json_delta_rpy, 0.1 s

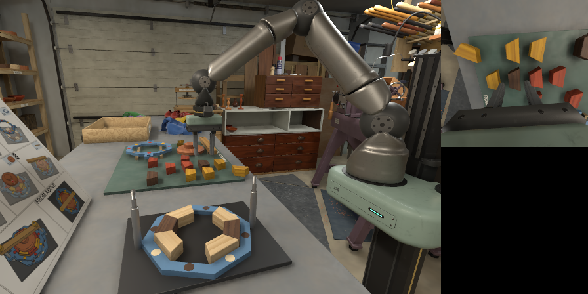R 516 -214 72, 0 0 -100, 100 4 0, 42. Base. Camera 646 517 293, -24 -93 -27, -97 24 1

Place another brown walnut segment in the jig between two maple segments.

{"arm": {"position": {"x": 0.0, "y": -0.8, "z": -6.4}}}
